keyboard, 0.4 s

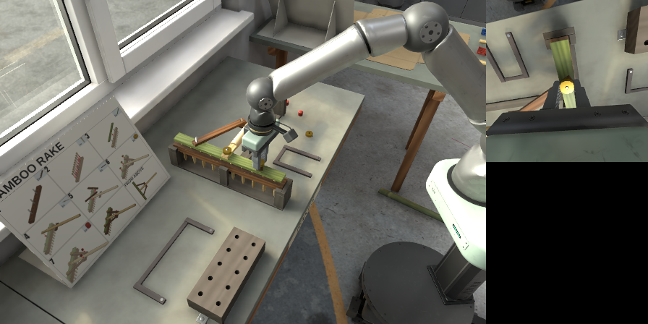R 45 745 721, 0 100 0, -56 0 -83, 23. Camera 878, 0 72 69, 100 0 0

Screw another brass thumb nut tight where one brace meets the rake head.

> e45 x23
